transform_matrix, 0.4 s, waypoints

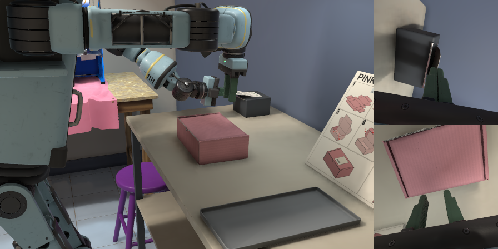R 550 -17 173, -6 1 -100, 6 100 1, 30. L 711 295 94, 99 -1 -14, 14 -1 99, 0. Base. Camera 33 -1086 494, 31 89 -33, 94 -34 -1
right matrix: -0.996 0.059 -0.059 0.550 0.059 0.998 0.011 -0.017 0.060 0.008 -0.998 0.173; gripper: 0.030
left matrix: 0.008 0.142 0.990 0.711 1.000 -0.006 -0.008 0.295 0.005 0.990 -0.142 0.094; gripper: 0.000
base: 0.000 0.000 0.000

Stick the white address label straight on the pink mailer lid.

right matrix: -0.996 0.059 -0.060 0.549 0.059 0.998 0.011 -0.017 0.061 0.007 -0.998 0.172
left matrix: 0.009 0.144 0.990 0.700 1.000 -0.007 -0.008 0.278 0.005 0.990 -0.144 0.137
